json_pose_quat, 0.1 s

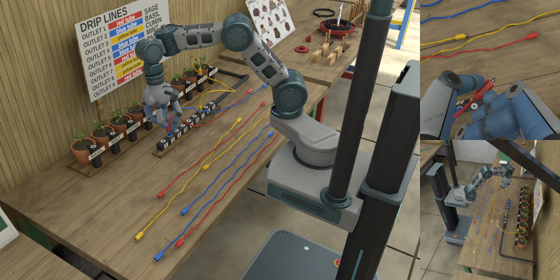R 526 204 174, -18 3 -98, 84 53 -14, 4, tips 0 -24 160, -17 0 123, 0 -1 147, 23 0 94. Base. Camera -228 1054 916, 46 -68 -58, -83 -55 -1
{"arm": {"position": [0.526, 0.204, 0.174], "rotation": [0.089, -0.484, -0.870, 0.031], "gripper": 0.004, "thumb": [0.000, -0.024, 0.160], "index": [-0.017, 0.000, 0.123], "middle": [0.000, -0.001, 0.147], "ring": [0.023, 0.000, 0.094]}, "base": [0.000, 0.000, 0.000]}

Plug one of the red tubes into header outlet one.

{"arm": {"position": [0.530, 0.194, 0.178], "rotation": [0.025, -0.453, -0.890, 0.037], "gripper": 0.000, "thumb": [0.000, -0.004, 0.150], "index": [-0.024, 0.000, 0.113], "middle": [0.000, -0.011, 0.139], "ring": [0.024, 0.000, 0.098]}}
